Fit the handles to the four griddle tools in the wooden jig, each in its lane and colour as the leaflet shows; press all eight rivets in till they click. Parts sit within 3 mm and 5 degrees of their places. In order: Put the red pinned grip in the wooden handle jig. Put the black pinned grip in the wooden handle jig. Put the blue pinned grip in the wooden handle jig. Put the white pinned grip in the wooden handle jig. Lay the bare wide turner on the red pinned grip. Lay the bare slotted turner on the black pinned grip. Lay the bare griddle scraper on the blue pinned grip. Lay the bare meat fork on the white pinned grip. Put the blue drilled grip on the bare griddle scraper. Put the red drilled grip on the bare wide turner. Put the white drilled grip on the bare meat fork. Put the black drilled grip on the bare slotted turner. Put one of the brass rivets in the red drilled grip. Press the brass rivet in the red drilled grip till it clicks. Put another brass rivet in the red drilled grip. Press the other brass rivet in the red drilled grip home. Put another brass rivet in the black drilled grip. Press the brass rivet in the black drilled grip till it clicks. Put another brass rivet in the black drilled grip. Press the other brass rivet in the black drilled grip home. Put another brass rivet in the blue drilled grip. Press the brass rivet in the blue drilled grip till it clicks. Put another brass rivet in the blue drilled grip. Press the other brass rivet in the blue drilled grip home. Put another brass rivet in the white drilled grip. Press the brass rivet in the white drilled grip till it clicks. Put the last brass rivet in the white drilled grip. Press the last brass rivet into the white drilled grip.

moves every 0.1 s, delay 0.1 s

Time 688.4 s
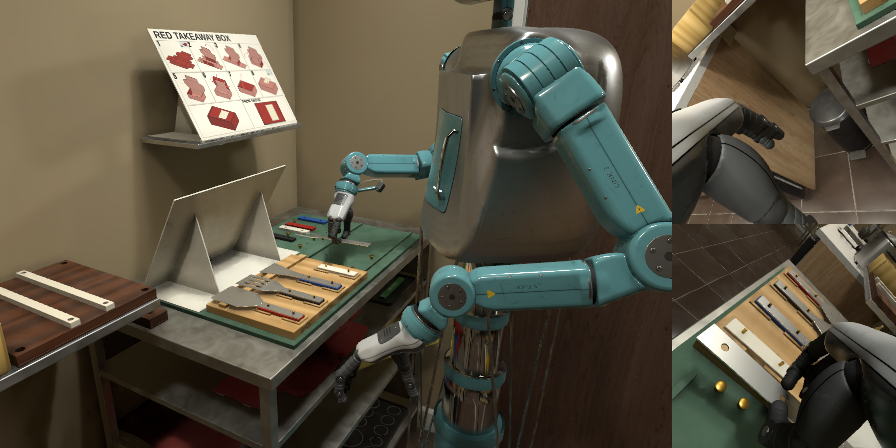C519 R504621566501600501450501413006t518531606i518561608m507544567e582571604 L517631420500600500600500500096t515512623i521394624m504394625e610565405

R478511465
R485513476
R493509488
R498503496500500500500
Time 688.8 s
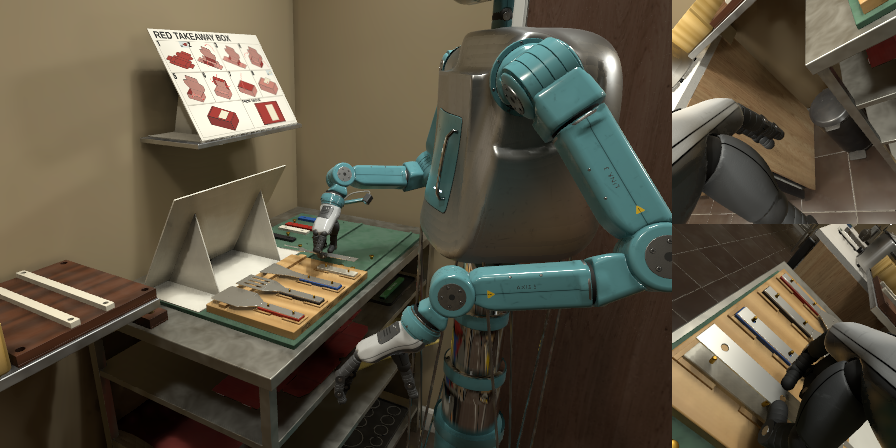C519 R494626550500600500451500413006t518531606i518561608m507544567e571576594 L517631420500600500600500500096t515512623i521394624m504394625e610565405

hold
hold
R501505500500500503500
R502510501500500504500
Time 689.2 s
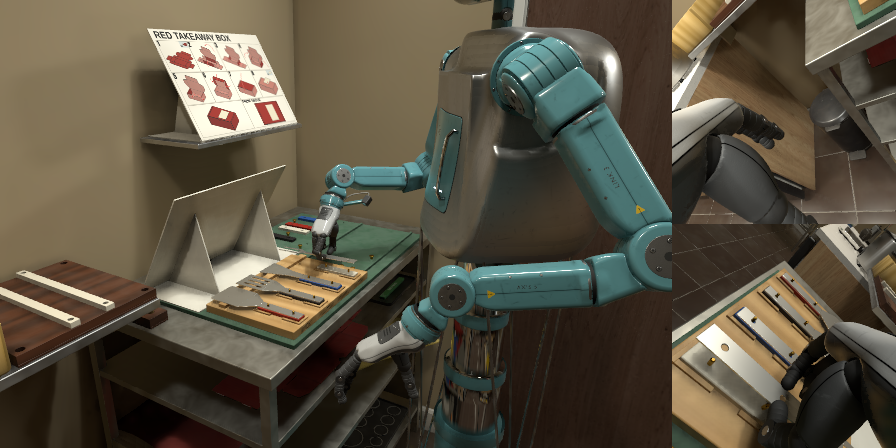C519 R493627549500600500451500413006t518531606i518561608m507544567e570577593 L517631420500600500600500500096t515512623i521394624m504394625e610565405

R501510500500501503500
R500508500
R500505500
hold
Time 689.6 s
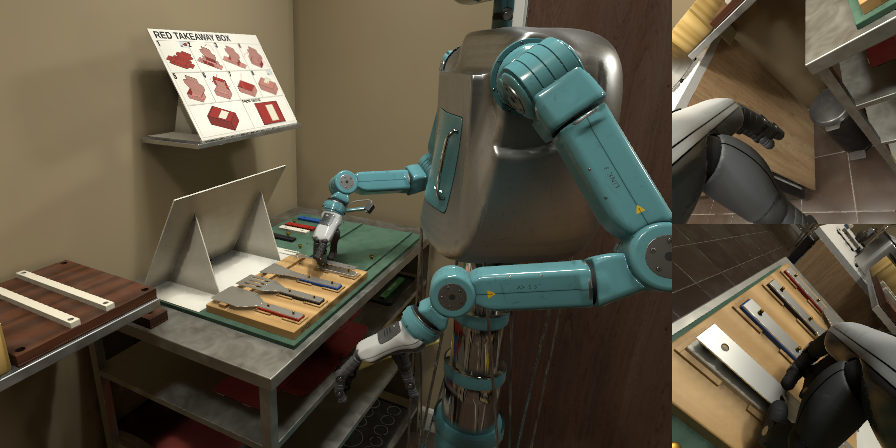C519 R494631550496600500450498413006t518531606i518561608m507544567e573577592 L517631420500600500600500500096t515512623i521394624m504394625e610565405

hold
hold
R500502500
R500505500500499500500
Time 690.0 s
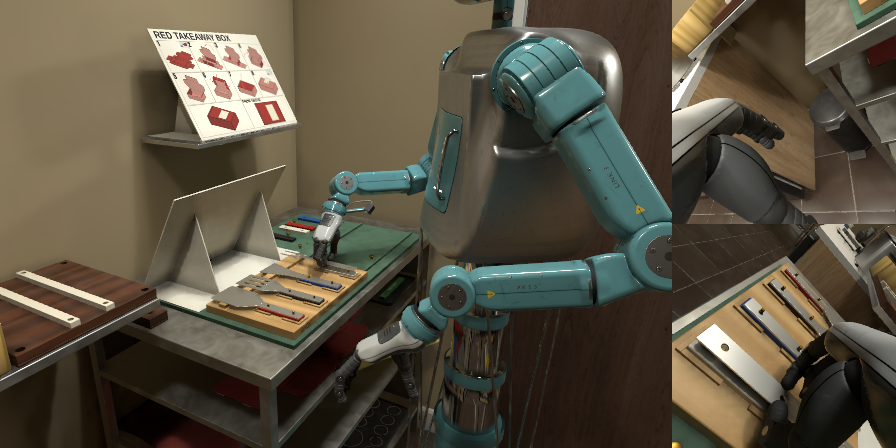C519 R494631550496600500450498413006t518531606i518561608m507544567e573577592 L517631420500600500600500500096t515512623i521394624m504394625e610565405

R499506499
R499506499t500501500m500500501
Rt500501500i500499500
Rt500499500i500501500m500500499
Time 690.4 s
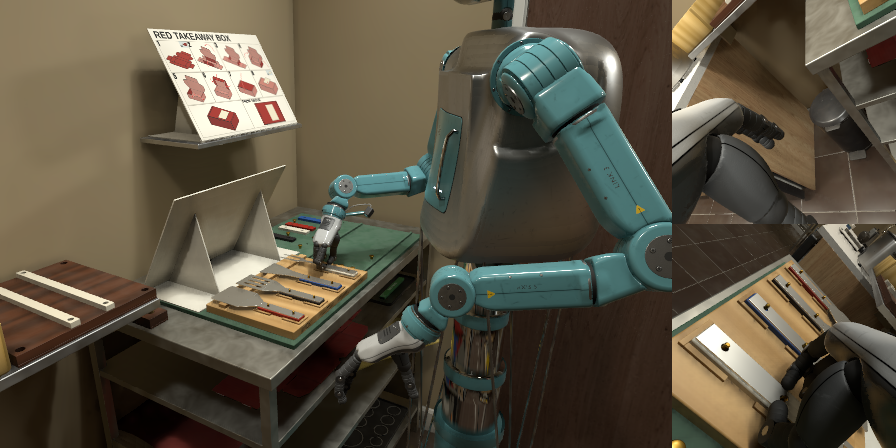C519 R493633549496600500451498413006t518531606i518560607m507544568e572577592 L517631420500600500600500500096t515512623i521394624m504394625e610565405

Rt500498500i500502500m500500499
Rt500497501i500503500
Rt500497501i500503500
Rt499494500i499507500m500500501
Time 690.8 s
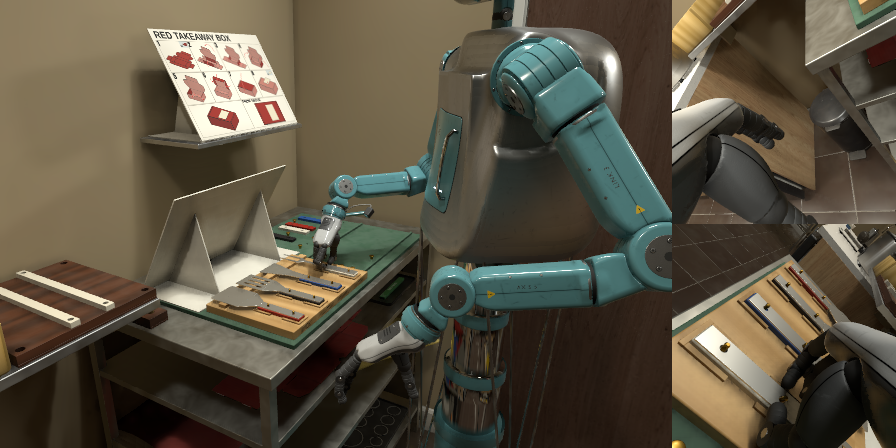C519 R493633549496600500451498413009t518529607i518563607m507544567e572577592 L517631420500600500600500500096t515512623i521394624m504394625e610565405

Rt499490501i499508500m500500504
Rt499490501m500500505
Rt499497500i499503500m500500505
Rt500502499
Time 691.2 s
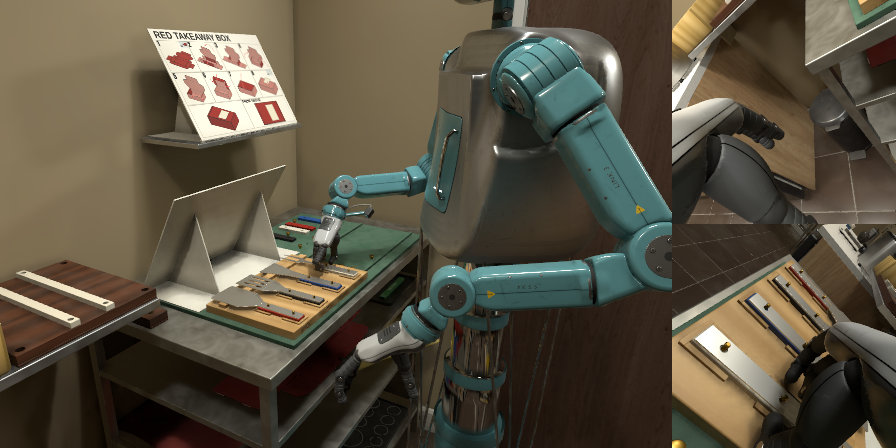C519 R493633549496600500451498413021t517520607i517570608m507543570e572577592 L517631420500600500600500500096t515512623i521394624m504394625e610565405

Rm500500502
hold
Rt500501500
hold
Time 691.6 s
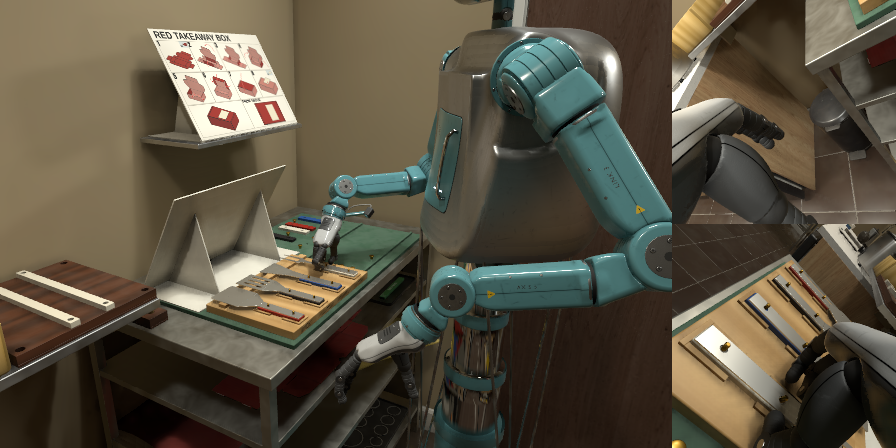C519 R493633549496600500451498413020t517522606i517571607m507543574e572577592 L517631420500600500600500500096t515512623i521394624m504394625e610565405

R500498500m500500501
R500487501
R500474502
R501466505501503499500
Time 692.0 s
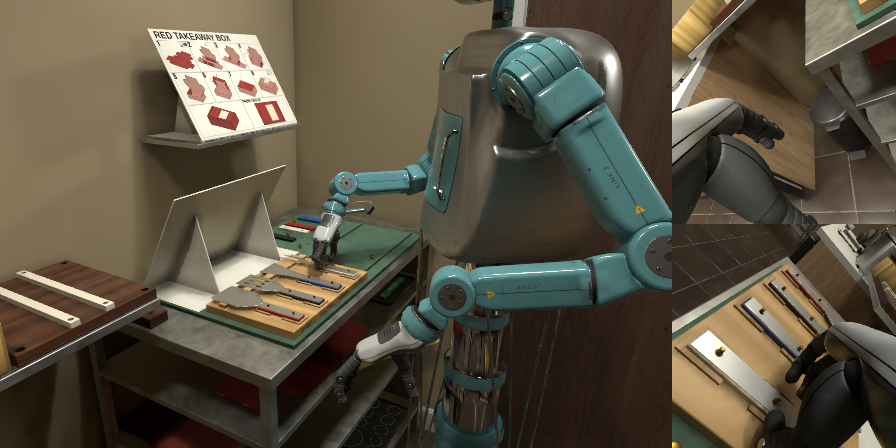C519 R493630550496600500451498413019t517523607i517571607m507543574e572577592 L517631420500600500600500500096t515512623i521394624m504394625e610565405

R501463509500508499500e505497507
R501464514500513499500e509498505
R501467517500516499500e510498504
R501469519500518499500e510498503
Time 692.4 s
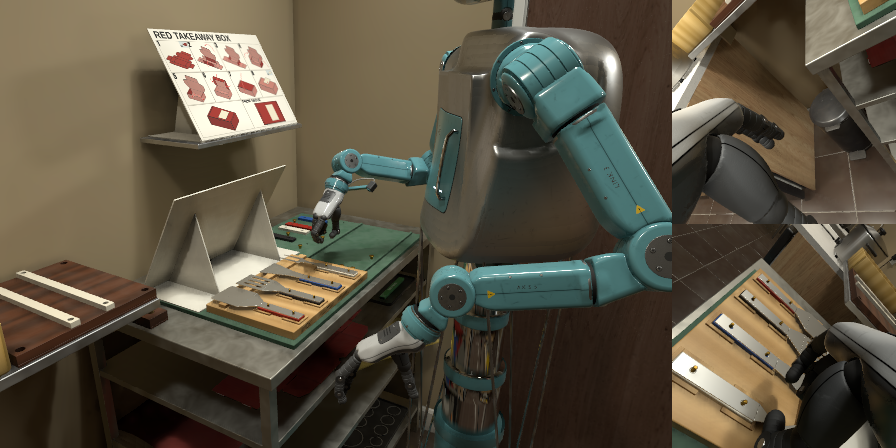C519 R494614554497600501439499421019t517523607i517571607m507543575e574576596 L517631420500600500600500500096t515512623i521394624m504394625e610565405

R501469520500518499500e508499503
R501469520500518499500
R501469520499519499500
R501469521499519499500
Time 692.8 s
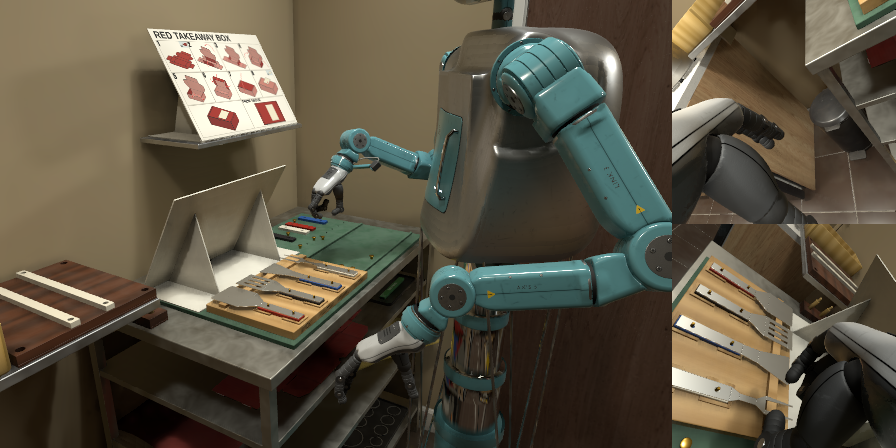C519 R494602562498600501422499437019t517523607i517571607m507543575e578575597 L517632420500600500600500500096t515512623i521394624m504394625e610565405

R502469521500518499500
R501469520500518500500
R501470520500518500500
R501473518500516499500
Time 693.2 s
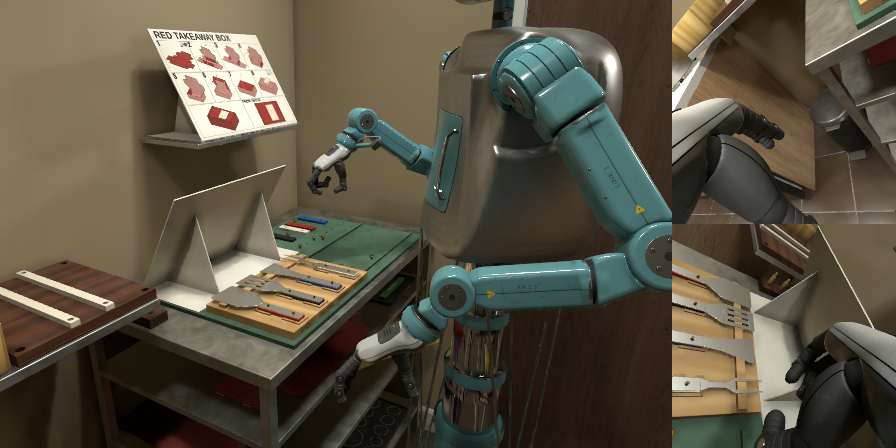C519 R495587572499600500406499465019t517523607i517571607m507543575e577574598 L517631420500600500600500500096t515512623i521394624m504394625e610565405

R501477515500513499500
R500487509500507499500
hold
hold
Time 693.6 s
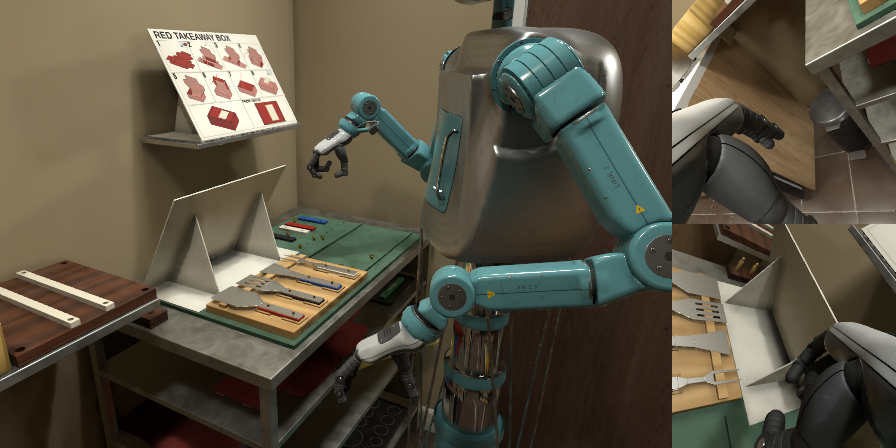C519 R495579577500600500402500480019t517523607i517571607m507543575e574574599 L517631420500600500600500500096t515512623i521394624m504394625e610565405

R500500499500500500500
hold
B499499501
R500501500 B495493508
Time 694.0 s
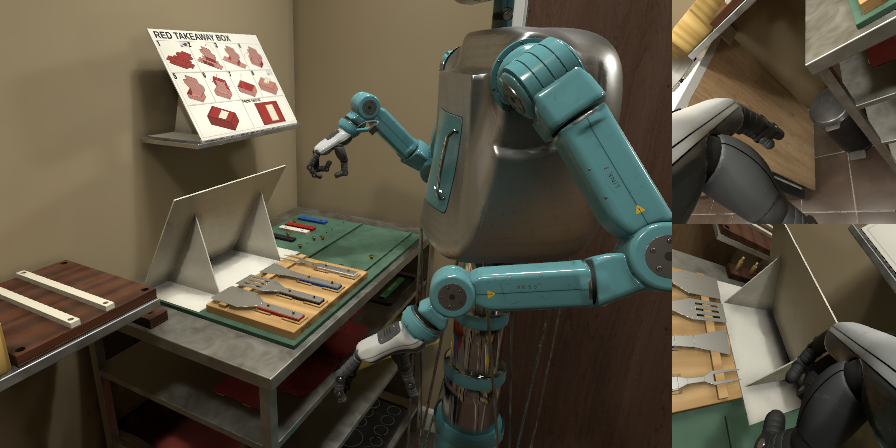C519 R495579577500600500402500480019t517523607i517571607m507543575e573574599 L517631420500600500600500500096t515512623i521394624m504394625e610565405

B488482521
B480469535
B474459546
B470454551
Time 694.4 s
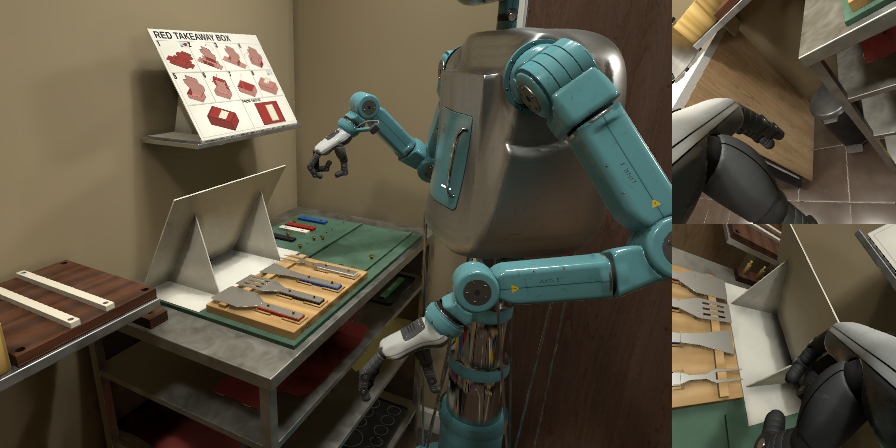C519 R496579579500600500404500472019t517523607i517571607m507543575e573574606 L530632424500600500600500508096t515512623i521394624m504394625e620565414

B471455551
B474459546
B479468537
R499500499 B486479524
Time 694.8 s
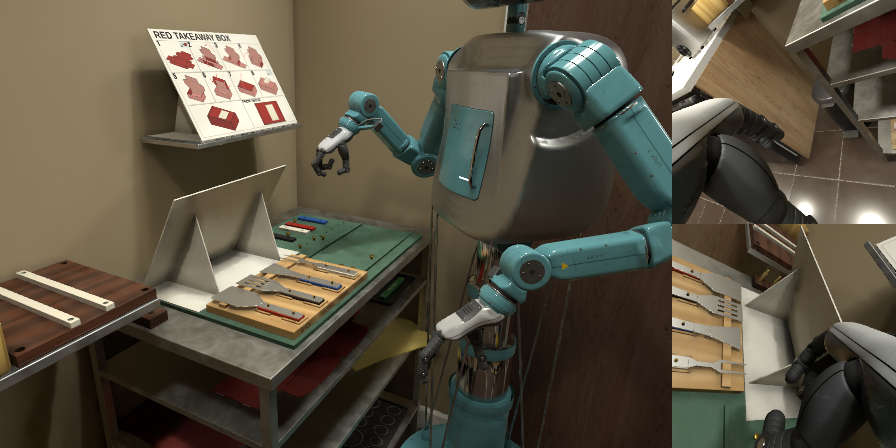C519 R497579585500600500409500458019t517523607i517571607m507543575e569574623 L554631437500600500597500523096t515512623i521394624m504394625e646565441

Re501502496 B495492510
hold
hold
hold
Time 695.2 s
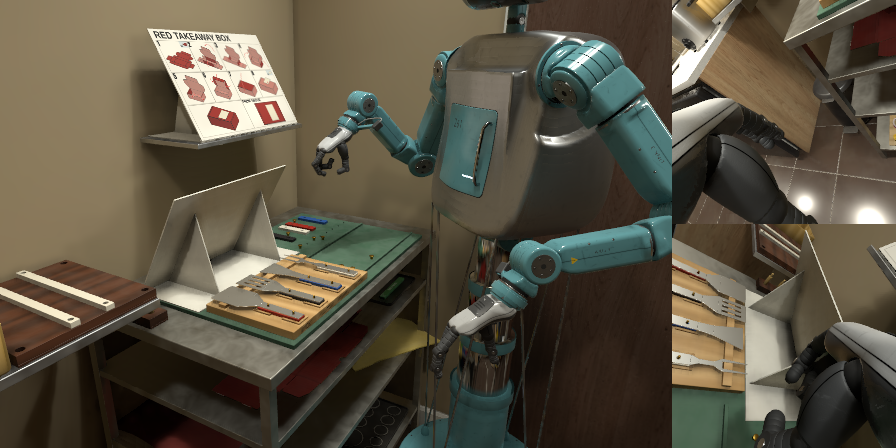C519 R497579586500600500411500455019t517523607i517571607m507543575e567574627 L559631440500600500597500526096t515512623i521394624m504394625e652565450

hold
hold
hold
hold
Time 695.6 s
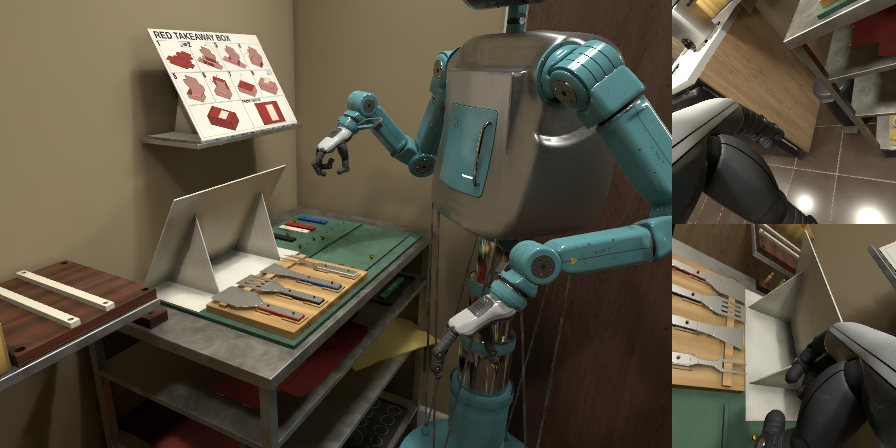C519 R497579586500600500411500455019t517523607i517571607m507543575e567574627 L558631440500600500597500526096t515512623i521394624m504394625e652565449

hold
hold
R500502500 L500502500
R500508500e499503509 L500508500e500508501
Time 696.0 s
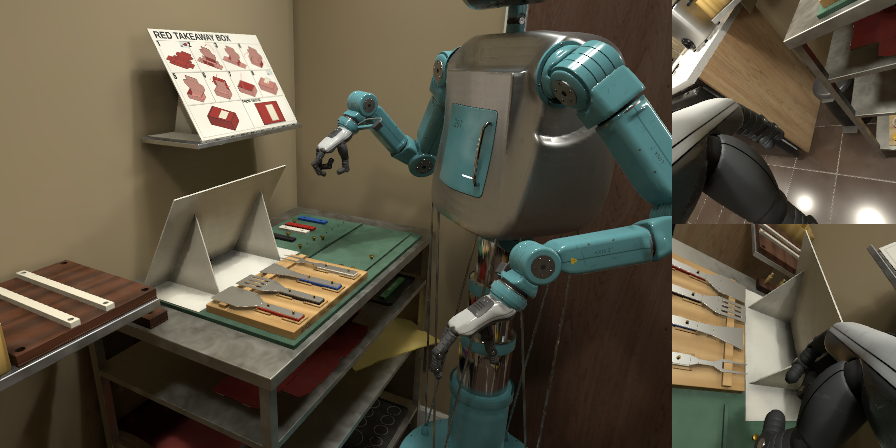C519 R497579586500600500411500455019t517523607i517571607m507543575e567574627 L558632440500600500597500526096t515512623i521394624m504394625e652565449

R500516500e498508515 L500516500e500516501
R500522500e499513515 L500522500e500521501
R499526500e501514513 L500526500e498522502
R500526500e501515511 L500526500e498522502
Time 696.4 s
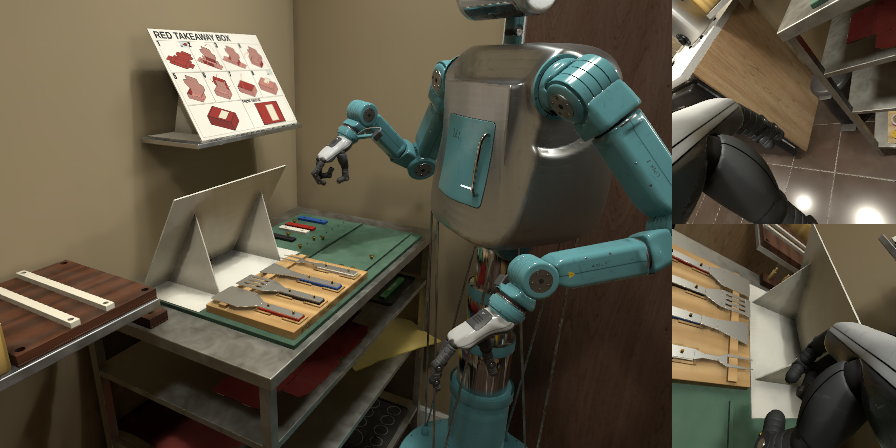C519 R497587586500600500411500455019t517523607i517571607m507543575e567577631 L559639440500600500597500526096t515512623i521394624m504394625e652570450

R500524500e500516509 L500523500e499521502
R500521500e499516508 L500521500e499520501
R500520500e498515508 L500520500e500520501
R500520500e497514509 L500520500e499520501
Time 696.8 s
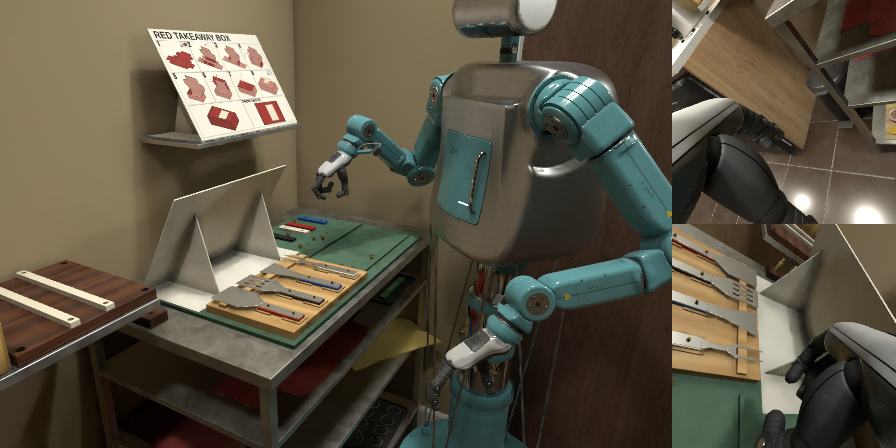C519 R497597586500600500411500455019t517523607i517571607m507543575e568584636 L559650440500600500597500526096t515512623i521394624m504394625e651580450

R500519499e497513510 L500519500e500519500
R500514500e494511511 L500514500e501518499
Re495503510 Le501510500
L500501500
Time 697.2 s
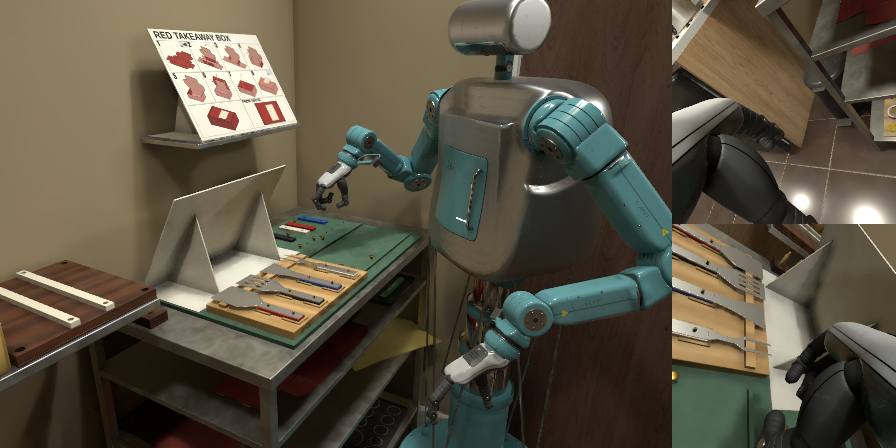C519 R497605586500600500411500455019t517523607i517571607m507543575e566590640 L559657440500600500597500526096t515512623i521394624m504394625e651588451

hold
hold
hold
R500501500
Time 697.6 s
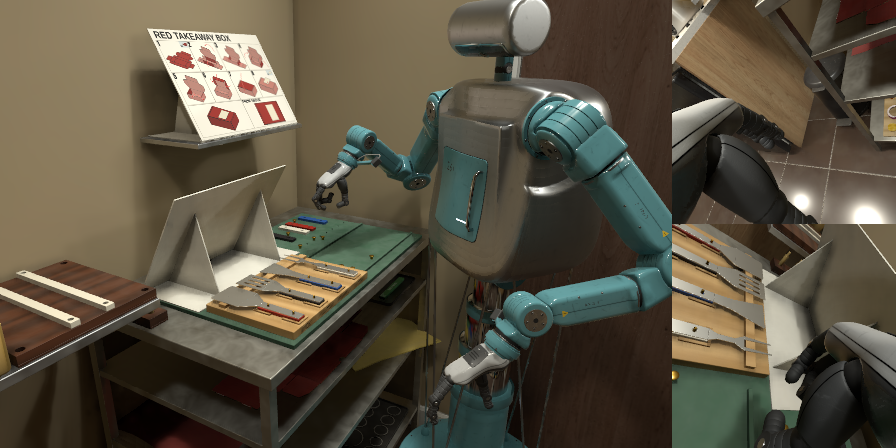C519 R497604586500600500411500455019t517523607i517571607m507543575e565589641 L559656440500600500597500526096t515512623i521394624m504394625e652589451

Re502510489
Re504520476
Re504523468
Re503522466
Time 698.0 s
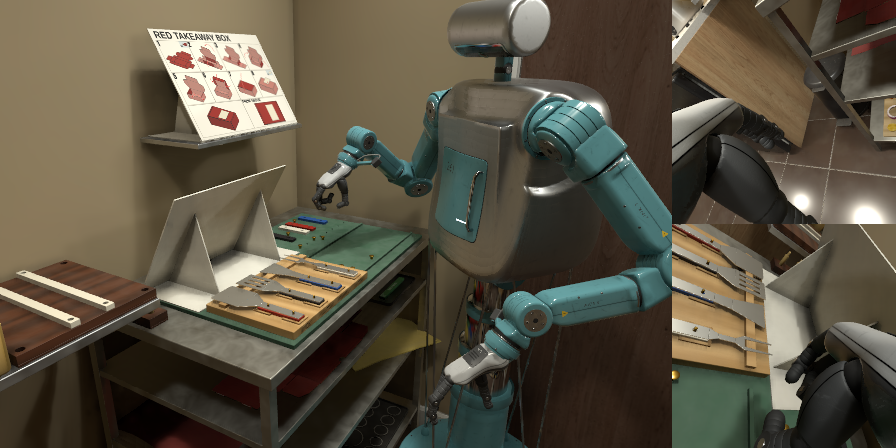C519 R497604586500600500411500455019t517523607i517571607m507543575e566593636 L558656440500600500597500526096t515512623i521394624m504394625e652589451

Re502520465
Re501517464
Re500513468
hold
